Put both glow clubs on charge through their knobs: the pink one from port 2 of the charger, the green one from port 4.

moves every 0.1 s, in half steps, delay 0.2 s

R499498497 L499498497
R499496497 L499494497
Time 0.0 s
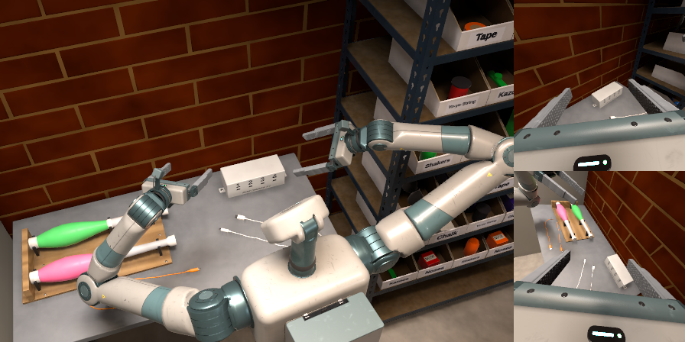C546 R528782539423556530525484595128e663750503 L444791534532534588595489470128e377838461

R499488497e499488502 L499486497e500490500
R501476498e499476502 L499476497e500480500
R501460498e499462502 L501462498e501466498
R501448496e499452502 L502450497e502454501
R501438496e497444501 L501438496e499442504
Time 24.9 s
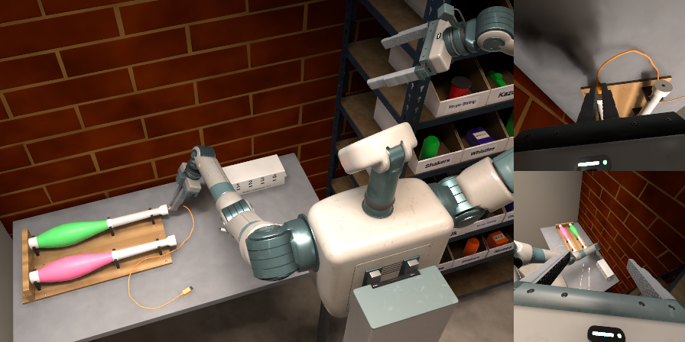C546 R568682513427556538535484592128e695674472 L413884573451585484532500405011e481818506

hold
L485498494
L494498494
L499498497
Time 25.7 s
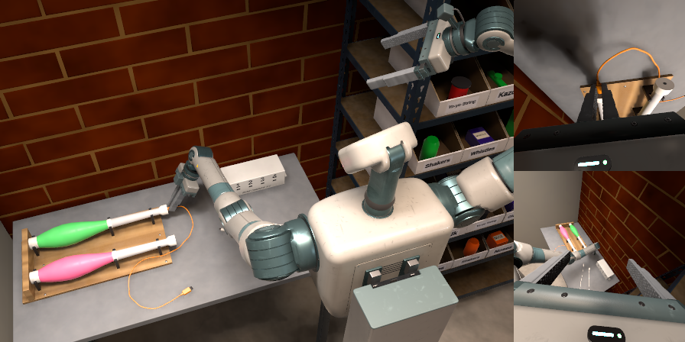C546 R568682513426556538535484592128e695674472 L412884572451585484532500405011e480818506

L500498496500500500525
hold
hold
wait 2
L501496498
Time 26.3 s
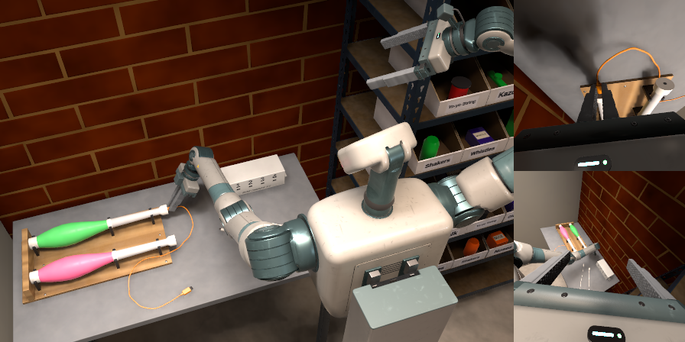C546 R568682513427556538535484592128e695674472 L412884572450585484532501405011e480819506

hold
hold
hold
L512478499
L528456499
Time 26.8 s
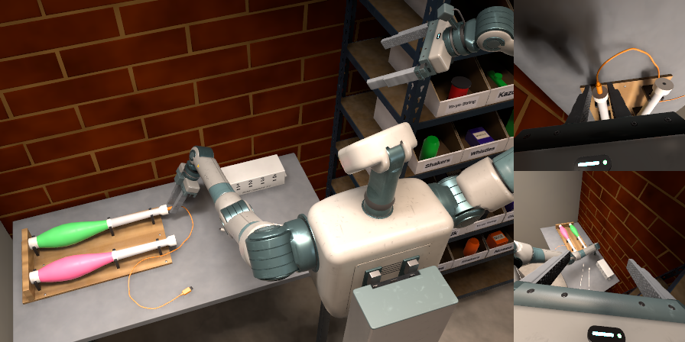C546 R568682513427556538535484592128e695674472 L412884572450585484532500405036e480818506

L555436495500506500500
L580430486499516502500
L600440475499526502500
L612456465499532502500e578574435
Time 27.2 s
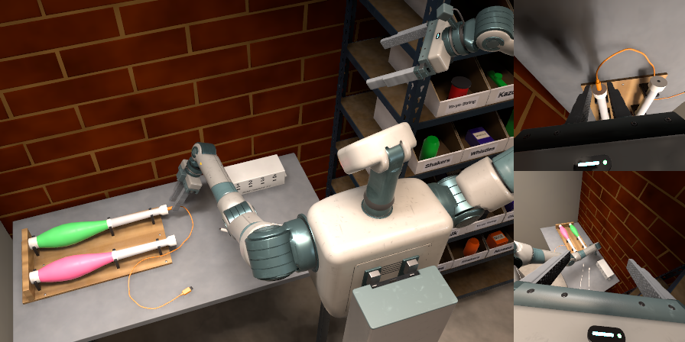C546 R568682513427556538535484592128e695674472 L416878573450585484531501405036e484820505

L617478456498536504500
L617498452498540504500
L616518449498542504500
L611536446497542501500e559566395
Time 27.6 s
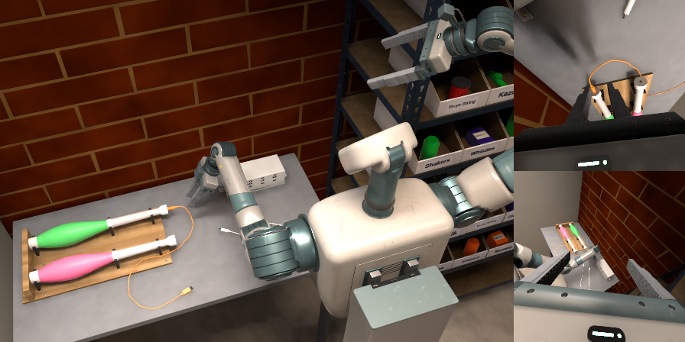C546 R568682513426556538535484592128e695674472 L433870568447585493514501401036e497833495

L605556450499542502500e535562389
L592570452499540502500e513556387
L571580461499534502500e505544403
L549578472499524502500
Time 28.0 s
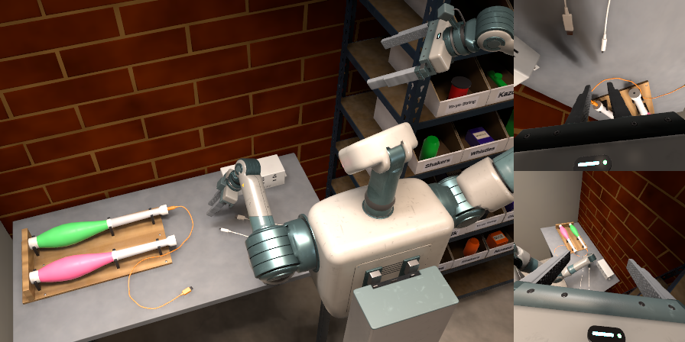C546 R568682513426556538535484592128e695674472 L454876559445583508487501401036e508847472

L526564485500514500500
L514546491
L505526496
hold
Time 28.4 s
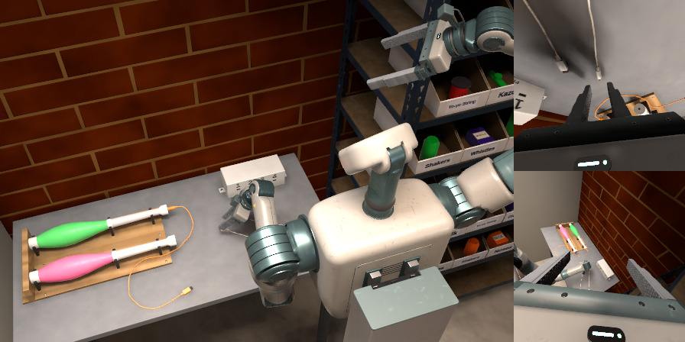C546 R568682513427556538535484592128e695674472 L462887555446583514474500403036e509851463

hold
hold
hold
hold
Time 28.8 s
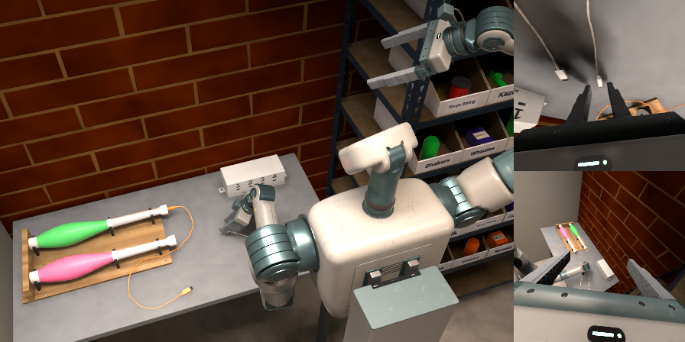C546 R568682513427556538535484592128e695674472 L463890555446583515473500404036e509851462

L497508496500502500486
L497518496
L498524495
L497524496
